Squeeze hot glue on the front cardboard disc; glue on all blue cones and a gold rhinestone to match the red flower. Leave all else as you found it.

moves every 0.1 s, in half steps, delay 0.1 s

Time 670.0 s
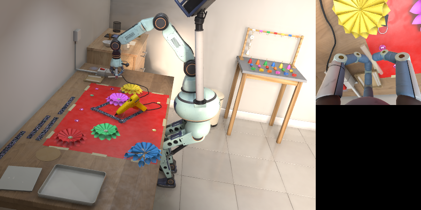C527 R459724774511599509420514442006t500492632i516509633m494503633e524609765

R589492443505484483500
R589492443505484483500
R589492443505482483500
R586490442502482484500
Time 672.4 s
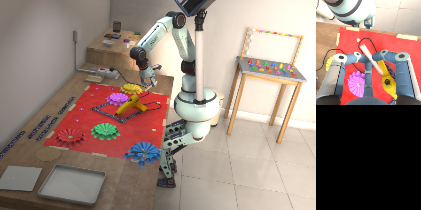C527 R517699702544585528466545418006t500492632i516509633m494503633e541601739

R498504499
R495506496
R490510492
R485512490
R483514489
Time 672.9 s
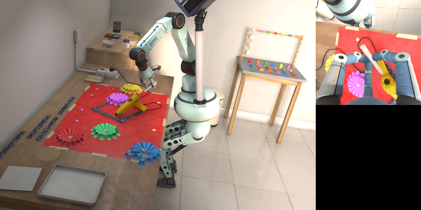C527 R516701701544585528466545418006t500492632i516509633m494503633e539603737

R483516489
R485514488
R485514488
R488510491498500499500
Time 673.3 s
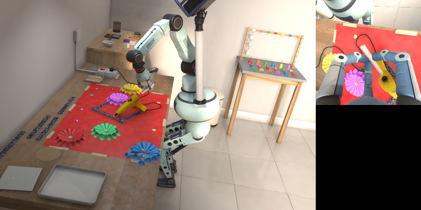C527 R512704698544585528466545418006t500492632i516509633m494503633e536606734

R491506494
hold
hold
hold
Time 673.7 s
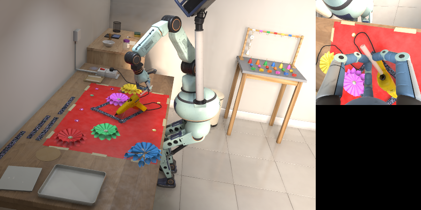C527 R511705697544585528466544417006t500492632i516509633m494503633e535606734

R498502499
R494504500
R490504498502500501500
R488506497
R491506496
